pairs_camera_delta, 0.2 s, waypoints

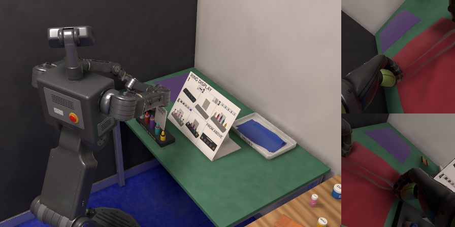R -131 -46 2273, -2 77 64, 83 -34 44, 0, tips 17 39 124, 22 54 124, 4 50 121, -12 55 122, -27 57 109. L -236 -131 2431, -3 79 61, -88 28 -40, 0, tips 18 -42 124, 21 -57 125, 4 -51 122, -13 -55 122, -28 -57 109. Base. Camera 1347, 1 -81 -59

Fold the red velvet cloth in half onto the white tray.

R: position x=+0 y=+0 z=+0 grip=+1 thumb thumb_x=+1 thumb_y=+6 thumb_z=-1 index index_x=-1 index_y=-6 index_z=-3 middle middle_x=+0 middle_y=-2 middle_z=-1 ring ring_x=-1 ring_y=+1 ring_z=-1 little little_x=+0 little_y=+0 little_z=+0 | L: position x=+0 y=+0 z=+0 rotation rx=+0.0 ry=+0.0 rz=+0.1 thumb thumb_x=+1 thumb_y=-3 thumb_z=-1 index index_x=-1 index_y=+9 index_z=-3 middle middle_x=+0 middle_y=+1 middle_z=+0 ring ring_x=+0 ring_y=-1 ring_z=+0 little little_x=+0 little_y=+0 little_z=+0
